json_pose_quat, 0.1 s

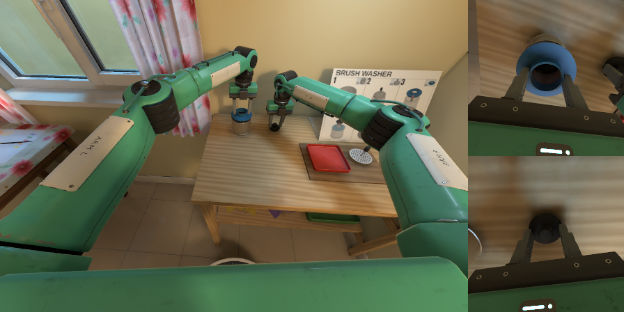R 758 -230 30, 0 0 -100, 1 -100 0, 42. L 756 -60 111, 0 1 -100, -1 -100 -1, 53. Camera 136 -4 507, 66 -2 -75, -3 -100 0
{"right": {"position": [0.758, -0.230, 0.030], "rotation": [0.001, -1.000, -0.004, -0.002], "gripper": 0.042}, "left": {"position": [0.756, -0.060, 0.111], "rotation": [0.004, -1.000, 0.004, 0.001], "gripper": 0.053}}

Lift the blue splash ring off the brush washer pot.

{"right": {"position": [0.758, -0.230, 0.032]}, "left": {"position": [0.725, -0.053, 0.133], "gripper": 0.044}}
